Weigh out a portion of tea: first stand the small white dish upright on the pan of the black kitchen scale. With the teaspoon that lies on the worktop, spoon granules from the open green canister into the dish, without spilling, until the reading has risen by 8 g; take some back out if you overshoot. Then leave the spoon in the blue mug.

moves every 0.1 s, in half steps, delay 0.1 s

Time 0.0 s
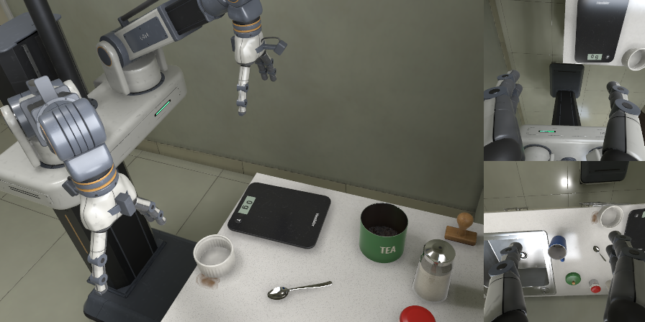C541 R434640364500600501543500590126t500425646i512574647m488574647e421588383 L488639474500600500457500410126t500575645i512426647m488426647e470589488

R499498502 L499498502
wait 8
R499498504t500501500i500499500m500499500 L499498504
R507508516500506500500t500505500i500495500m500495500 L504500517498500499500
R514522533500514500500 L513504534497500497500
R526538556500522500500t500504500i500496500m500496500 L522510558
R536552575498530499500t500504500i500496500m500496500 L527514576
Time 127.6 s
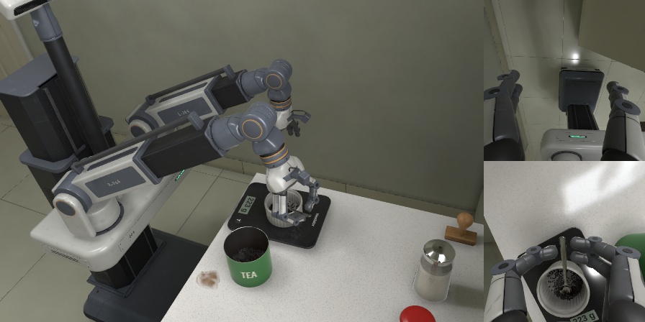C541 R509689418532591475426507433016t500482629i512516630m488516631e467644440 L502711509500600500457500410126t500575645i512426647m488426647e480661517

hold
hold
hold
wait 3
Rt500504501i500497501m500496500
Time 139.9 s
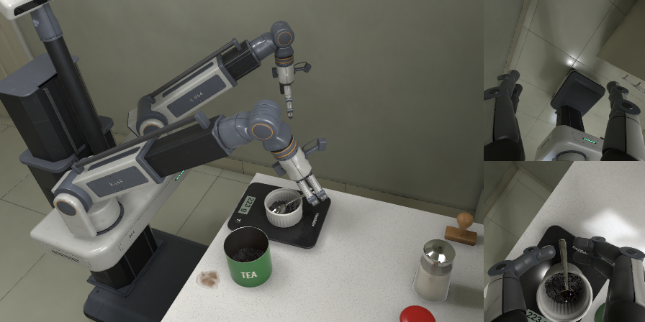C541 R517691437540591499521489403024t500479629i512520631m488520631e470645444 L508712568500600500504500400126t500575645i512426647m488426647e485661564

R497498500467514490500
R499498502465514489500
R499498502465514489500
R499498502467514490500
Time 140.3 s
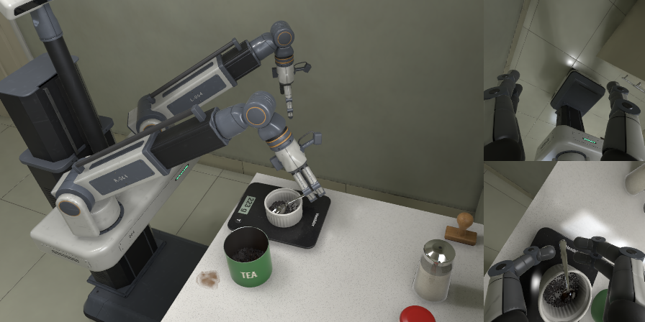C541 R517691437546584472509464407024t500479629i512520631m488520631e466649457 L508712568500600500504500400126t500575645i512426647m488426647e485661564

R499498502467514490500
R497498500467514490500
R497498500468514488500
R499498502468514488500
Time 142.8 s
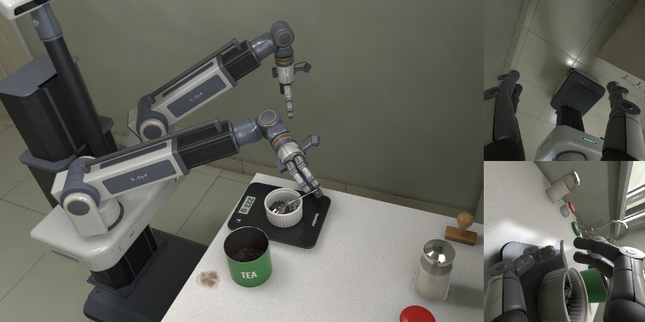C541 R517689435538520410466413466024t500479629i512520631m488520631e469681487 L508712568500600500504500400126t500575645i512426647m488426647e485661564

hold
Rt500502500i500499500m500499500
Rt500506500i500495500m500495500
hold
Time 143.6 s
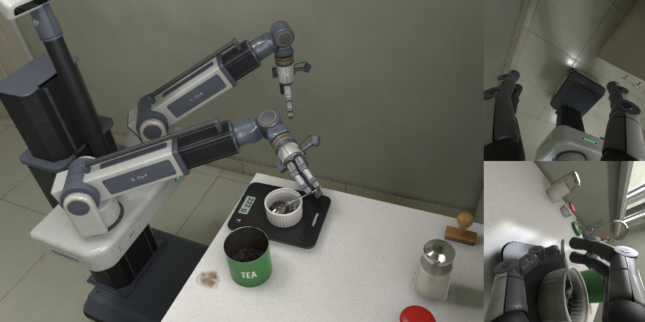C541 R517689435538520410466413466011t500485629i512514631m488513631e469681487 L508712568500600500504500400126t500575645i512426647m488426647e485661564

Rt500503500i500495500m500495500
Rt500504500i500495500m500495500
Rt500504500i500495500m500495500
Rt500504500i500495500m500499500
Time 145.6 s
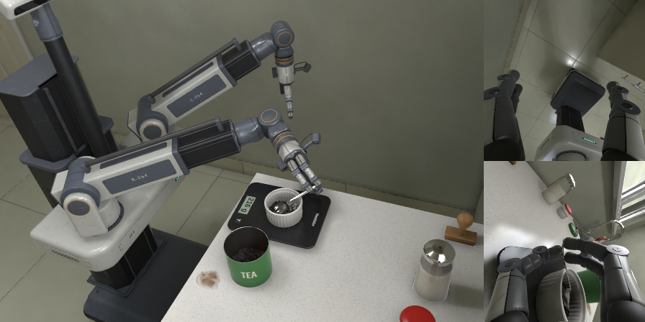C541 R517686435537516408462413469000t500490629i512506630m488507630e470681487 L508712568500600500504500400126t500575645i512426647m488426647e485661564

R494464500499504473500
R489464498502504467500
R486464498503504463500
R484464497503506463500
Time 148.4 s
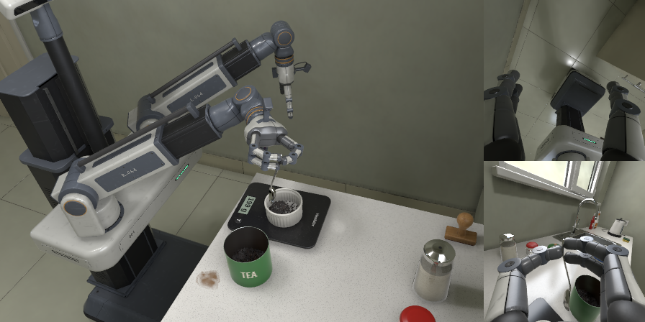C541 R498649415524499403406477477000t500490629i512506630m488507630e460658476 L508712568500600500504500400126t500575645i512426647m488426647e485661564

R463496421503508500500
R466500429501508498500
R473514445501506498500
R482530463
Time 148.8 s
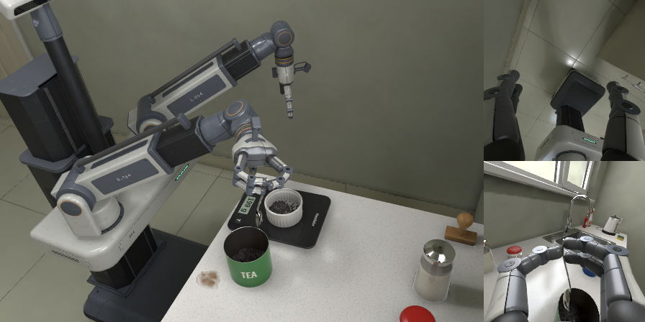C541 R490649399519501402404478482000t500490629i512506630m488507630e456658462 L508712568500600500504500400126t500575645i512426647m488426647e485661564

R490548481500502500500
R497560492
R500554497
R500540500t500503499i500496497
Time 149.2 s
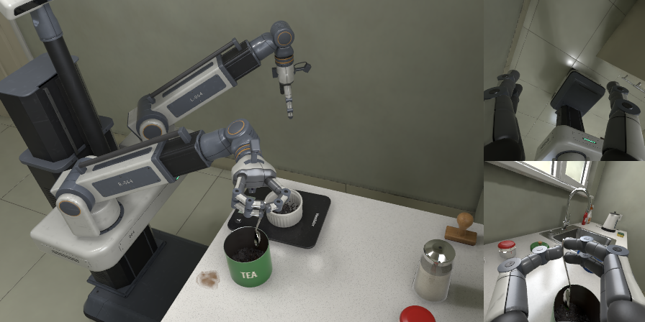C541 R489660395518501402404478483000t500490629i512506630m488507630e454666458 L508712568500600500504500400126t500575645i512426647m488426647e485661564

R499520502
hold
hold
hold
R497512500504502495500
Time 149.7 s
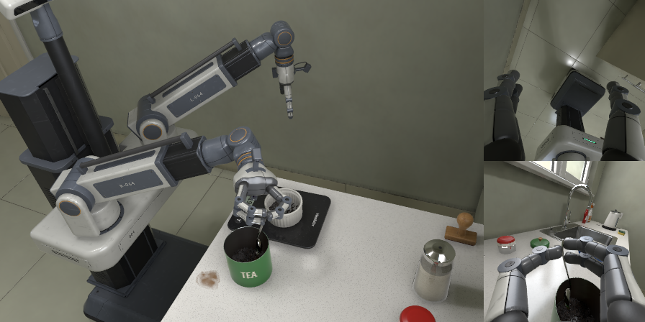C541 R489664395518501402404478483000t500490629i512506630m488507630e454671459 L508712568500600500504500400126t500575645i512426647m488426647e485661564

R494528500505502491500
R493542502503502490500
R493546502502502491500
R497536500503502497500
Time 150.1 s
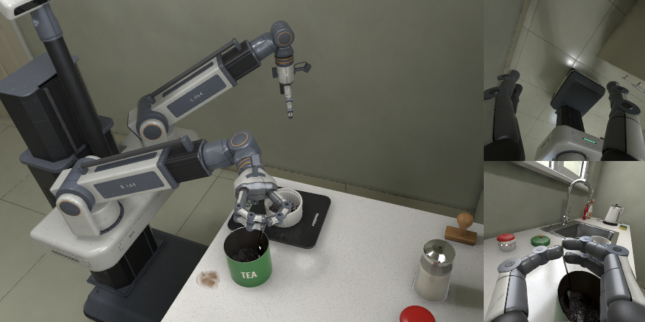C541 R488670395516502401403483483000t500490629i512506630m488507630e454675459 L508711568500600500504500400126t500575645i512426647m488426647e485661564

R500526500502502504500
R501516498501502514500i500497499
R501508496500500521500
R500506494501500527500
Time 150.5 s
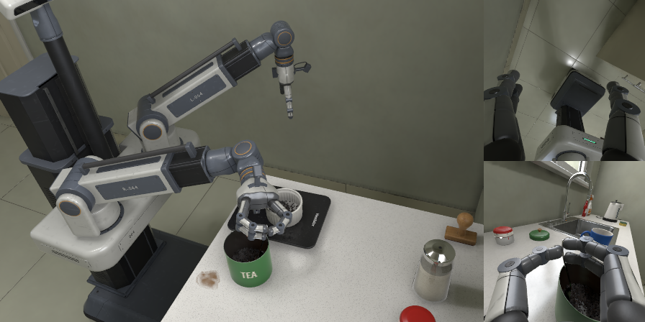C541 R488677395515504401403480485000t500490629i512506630m488507630e454679459 L508712568500600500504500400126t500575645i512426647m488426647e485661564

R495506493501502527500
R487506491503502521500
R479506490503502515500
R472502489503502508500
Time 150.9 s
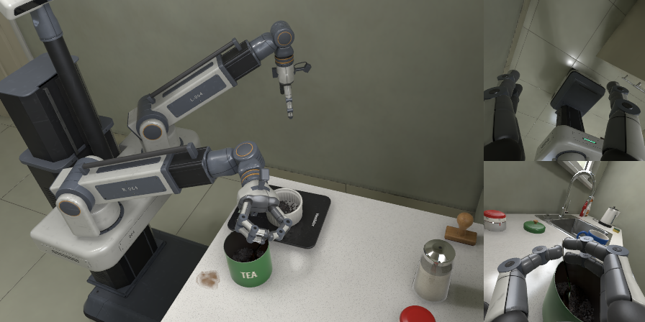C541 R487679394513507401408463485000t500490629i512506630m488507630e454679458 L508712568500600500504500400126t500575645i512426647m488426647e485661564

R472498489504502501500
R474496491505502497500
R475496492505502494500
R477494493505502494500
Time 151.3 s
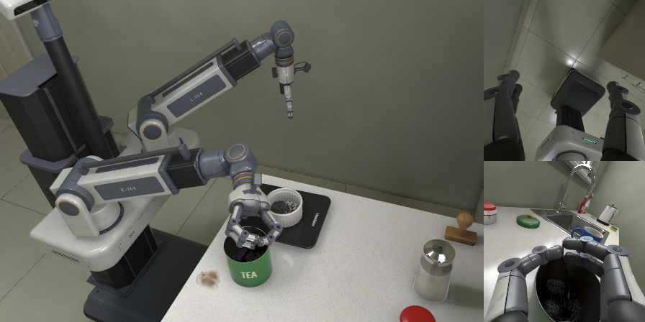C541 R482679392512511401409461485000t500490629i512506630m488507630e450678456 L508712568500600500504500400126t500575645i512426647m488426647e485661564

R480496493505502494500
hold
R496496499
hold
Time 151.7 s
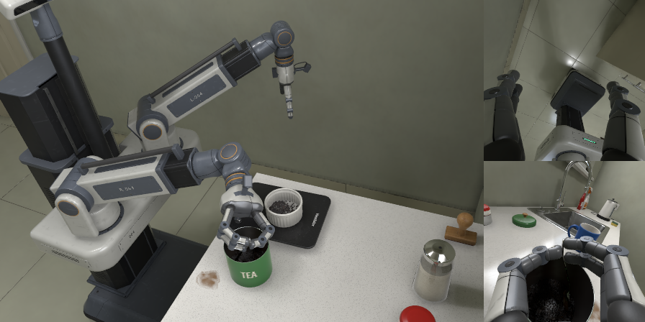C541 R478679390511513401407465485000t500490629i512506630m488507630e447677455 L508711568500600500504500400126t500575645i512426647m488426647e485661564

hold
hold
hold
hold
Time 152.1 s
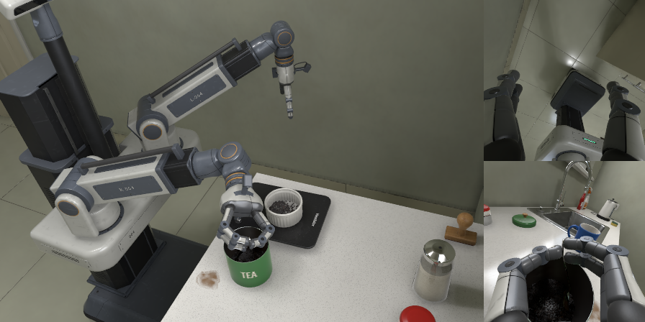C541 R478679390511513401407465485000t500490629i512506630m488507630e447677455 L508712568500600500504500400126t500575645i512426647m488426647e485661564

hold
hold
hold
R497498500
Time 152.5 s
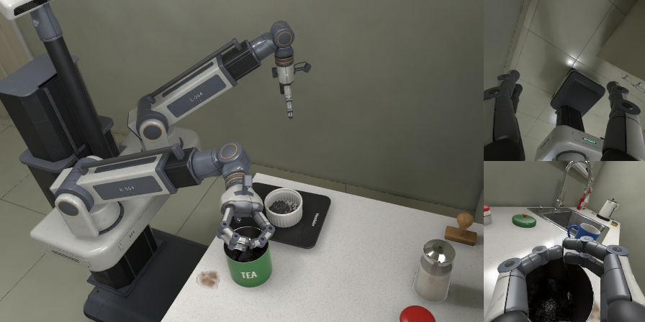C541 R478679390511513401407465485000t500490629i512506630m488507630e447677455 L508712568500600500504500400126t500575645i512426647m488426647e485661564

hold
hold
hold
hold
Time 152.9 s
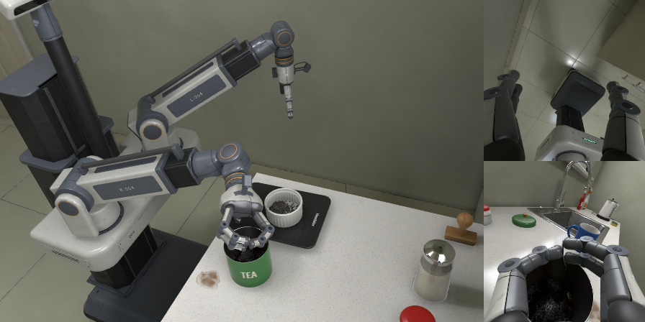C541 R478679390511513401407465485000t500490629i512506630m488507630e447677455 L508712568500600500504500400126t500575645i512426647m488426647e485661564

hold
hold
hold
hold
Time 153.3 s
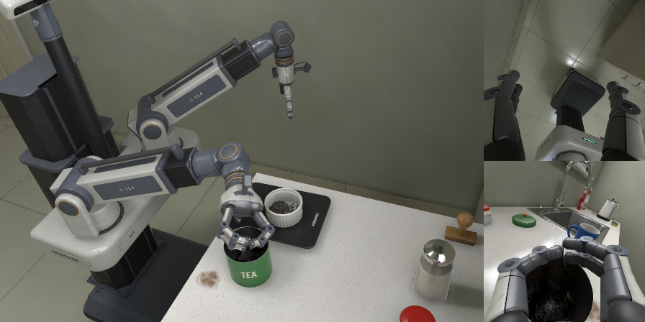C541 R478679390511513401407465485000t500490629i512506630m488507630e447677455 L508712568500600500504500400126t500575645i512426647m488426647e485661564

hold
hold
hold
hold
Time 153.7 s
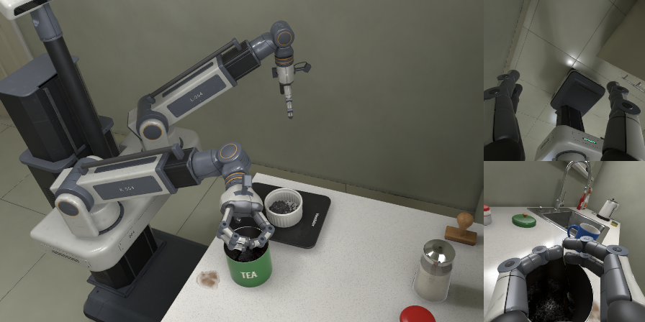C541 R478679390511513401407465485000t500490629i512506630m488507630e447677455 L508712568500600500504500400126t500575645i512426647m488426647e485661564

hold
hold
hold
hold
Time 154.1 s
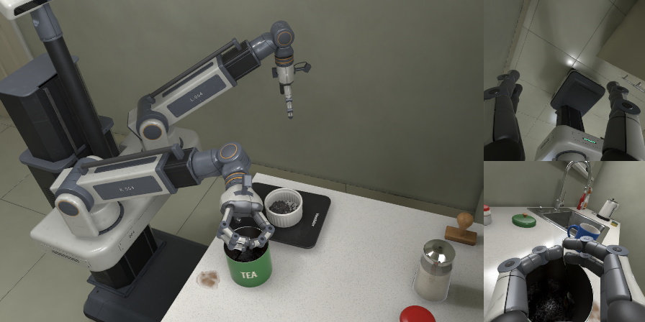C541 R478679390511513401407465485000t500490629i512506630m488507630e447677455 L508712568500600500504500400126t500575645i512426647m488426647e485661564

hold
hold
hold
hold
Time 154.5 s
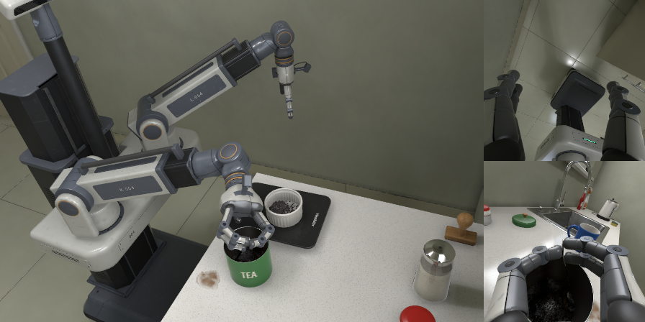C541 R478679390511513401407465485000t500490629i512506630m488507630e447677455 L508712568500600500504500400126t500575645i512426647m488426647e485661564

hold
hold
hold
hold
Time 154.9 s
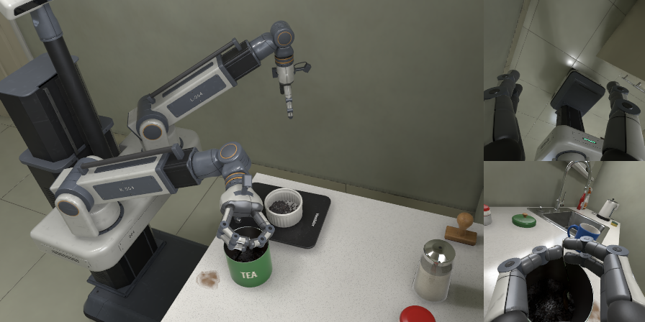C541 R478679390511513401407465485000t500490629i512506630m488507630e447677455 L508712568500600500504500400126t500575645i512426647m488426647e485661564

hold
hold
hold
hold
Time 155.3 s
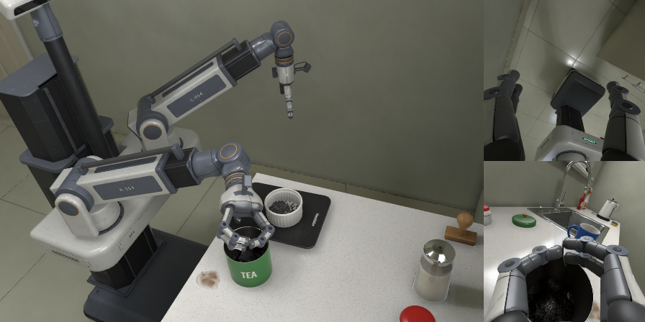C541 R478679390511513401407465485000t500490629i512506630m488507630e447677455 L508712568500600500504500400126t500575645i512426647m488426647e485661564

hold
hold
hold
hold
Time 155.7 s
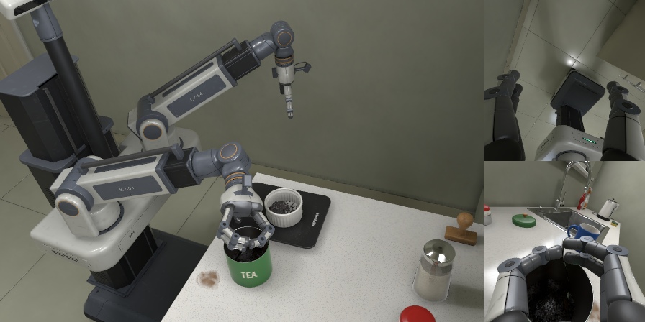C541 R478679390511513401407465485000t500490629i512506630m488507630e447677455 L508712568500600500504500400126t500575645i512426647m488426647e485661564

hold
hold
hold
hold
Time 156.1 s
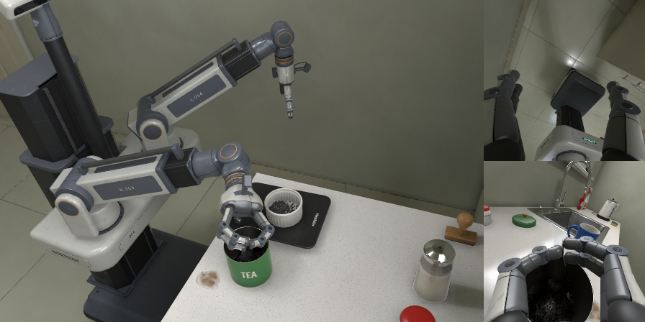C541 R478679390511513401407465485000t500490629i512506630m488507630e447677455 L508712568500600500504500400126t500575645i512426647m488426647e485661564

hold
R500498500499498502500
R501496498496498505500
R508496499495500512500
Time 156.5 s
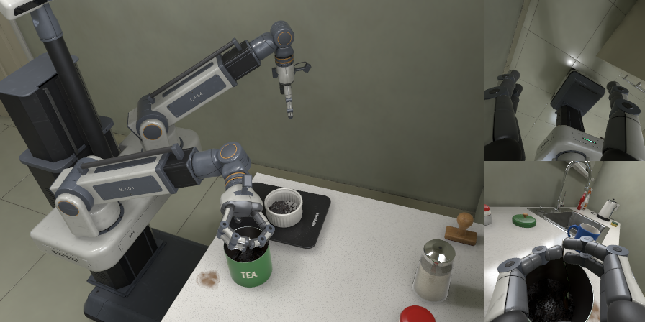C541 R478679390511513401408465485000t500490629i512506630m488507630e447677455 L508712568500600500504500400126t500575645i512426647m488426647e485661564

R516496503496500520500
R522498505495500525500
R525502505494500529500
R525506505494500532500i500496497m500498499
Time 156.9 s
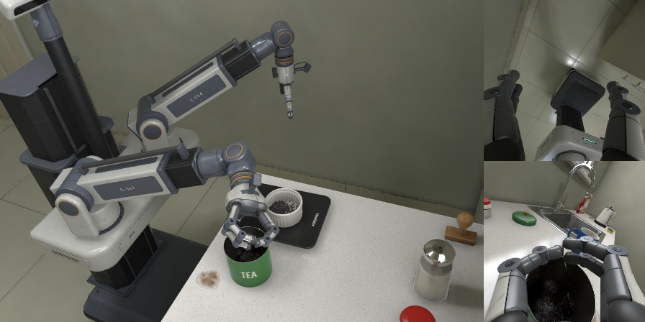C541 R481678391510511401413452486000t500490629i512506630m488506630e451677456 L508711568500600500504500400126t500575645i512426647m488426647e485661564

R525506505494500532500
R523508504494500529500
R520508504494500529500
R517502504495500527500
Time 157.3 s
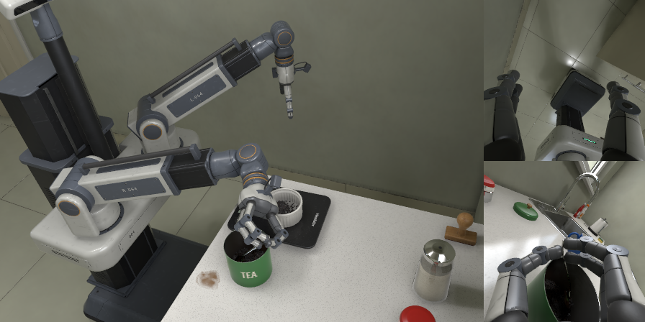C541 R487680392508508401427433489000t500490629i512506630m488507630e458680456 L508712568500600500504500400126t500575645i512426647m488426647e485661564

R517498504495500527500
R516496503495500525500
R513494503495500525500
R511492502495500525500
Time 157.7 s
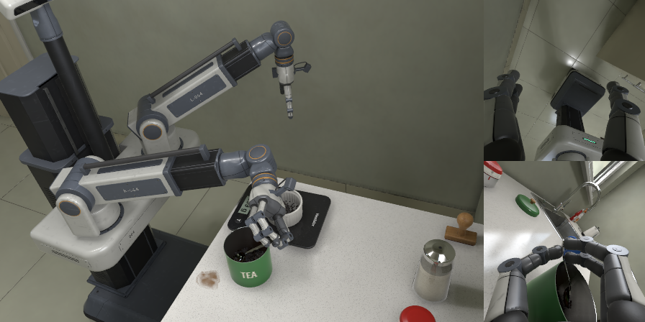C541 R491681393506506400442419492000t500490629i512506630m488507630e462681457 L508712568500600500504500400126t500575645i512426647m488426647e485661564

R513492503495500525500
R515492505495500525500
R515492505493500523500
R513492503493500520500
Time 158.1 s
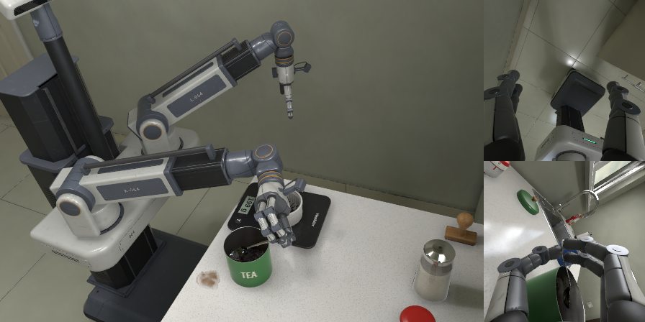C541 R494679394505503400458409495000t500490629i512506630m488507630e466681458 L508712568500600500504500400126t500575645i512426647m488426647e485661564

R509494502494500516500
R503496503498500509500
hold
hold
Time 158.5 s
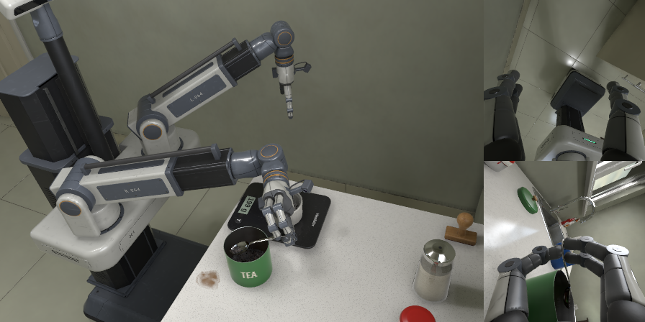C541 R496679394505500400469405499000t500490629i512506630m488507630e469682458 L508712568500600500504500400126t500575645i512426647m488426647e485661564

Ri500497499m500497499
hold
hold
hold
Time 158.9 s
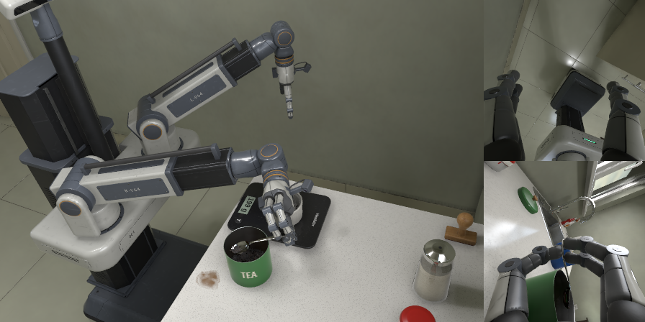C541 R496679394505500400469405498000t500490629i512506630m488507631e468682458 L508712568500600500504500400126t500575645i512426647m488426647e485661564

hold
hold
R503494500498500506500
R504492501494500513500
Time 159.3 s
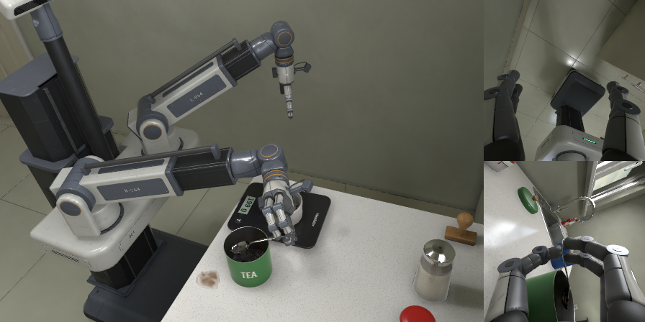C541 R496679394505500400469405498000t500490629i512506631m488506631e468682458 L508712568500600500504500400126t500575645i512426647m488426647e485661564

R506490502493502518500
R509486502492502519500
R506480502491500516500
R503476505494500510500
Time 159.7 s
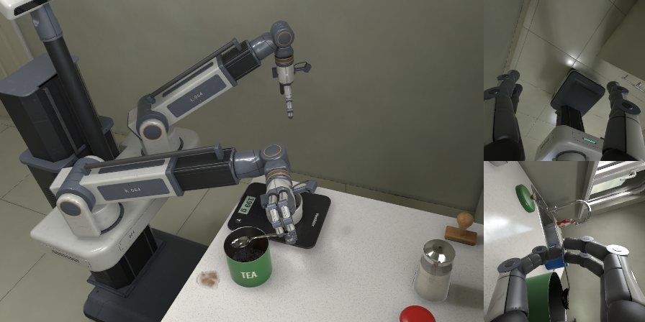C541 R498677395504496400480402503000t500490629i512506631m488506631e471683458 L508712568500600500504500400126t500575645i512426647m488426647e485661564

R508480515496498507500
R516486527496494505500
R525492545499492502500
R532498559500490500500
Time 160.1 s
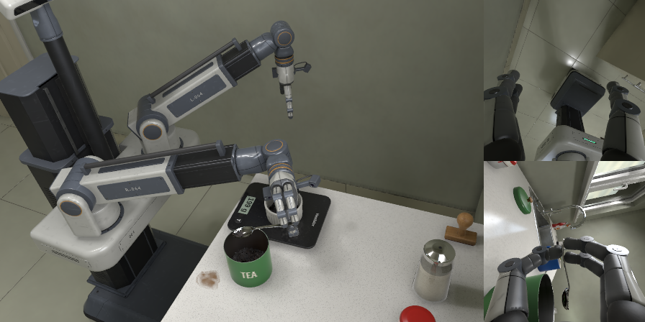C541 R501673398507492401486401507000t500490629i512506631m488506631e472681461 L508712568500600500504500400126t500575645i512426647m488426647e485661564

R538500567498488499500
R540500571498488499500
R540500571501488498500
R540502571501488498500
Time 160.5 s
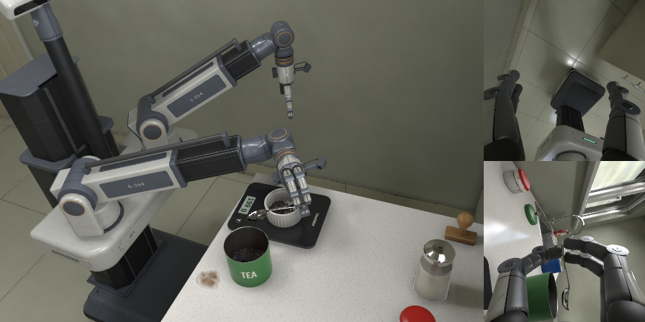C541 R509673412515492401486401506000t500490629i512506631m488506631e475682472 L508712568500600500504500400126t500575645i512426647m488426647e485661564

R540502571500488500500
R540500571500486500500
R536500565500488497500
R530502557500490497500
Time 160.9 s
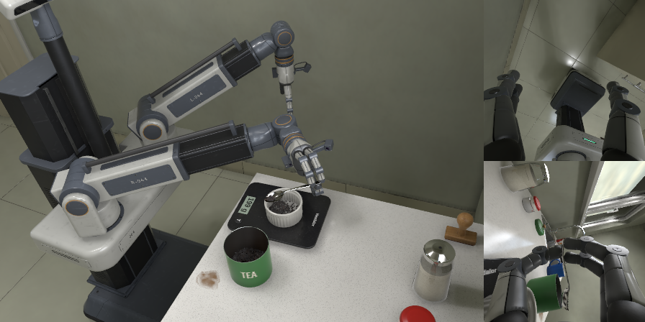C541 R518674427524492403485401504000t500490629i512506631m488506631e479682484 L508712568500600500504500400126t500575645i512426647m488426647e485661564

R522506542502492494500
R511508528505494488500
R502510513506496484500
R495508503508498478500
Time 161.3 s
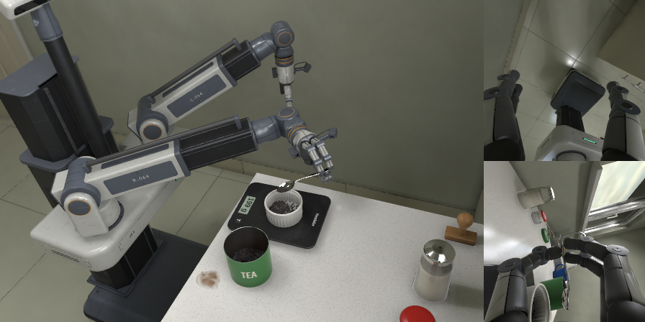C541 R524676437529492405479402502000t500490629i512506631m488506631e481683491 L508712568500600500504500400126t500575645i512426647m488426647e485661564

R489502498511498472500
R487494497512498468500
R484488494511500465500
R482484493513500464500
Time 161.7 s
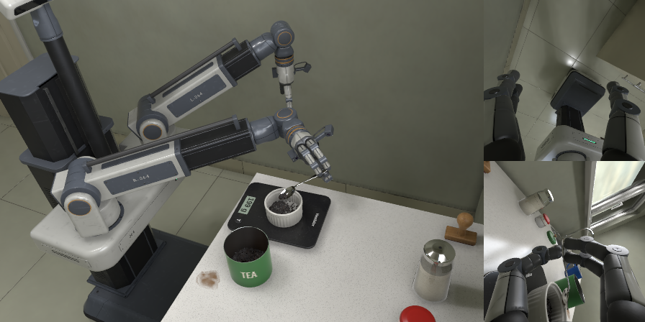C541 R522677437529493405461408495000t500490629i512506631m488506631e480684491 L508712568500600500504500400126t500575645i512426647m488426647e485661564

R481480494514498465500
R480478493514498465500
R478476492513500464500
R477476490513500464500
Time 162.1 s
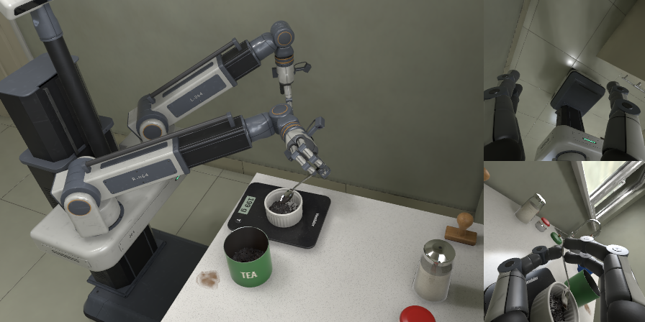C541 R519673436528495404438423486000t500490629i512506631m488506631e477680490 L508712568500600500504500400126t500575645i512426647m488426647e485661564

R475476492513500464500
R474478491513498464500
R474480491513498466500
R474484491513500469500
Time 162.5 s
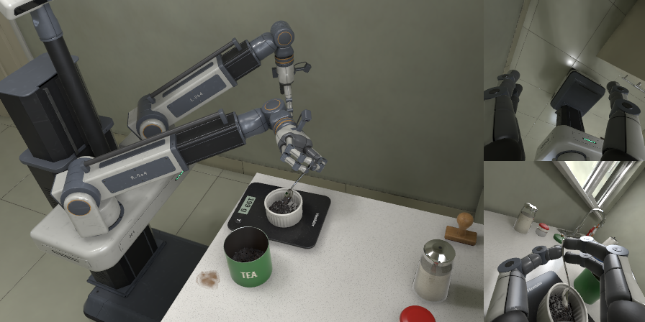C541 R514669434528497404420445479000t500490629i512506631m488506631e472676489 L508712568500600500504500400126t500575645i512426647m488426647e485661564

R478490492510500477500
R484492494506500484500
R491494498503500490500
hold
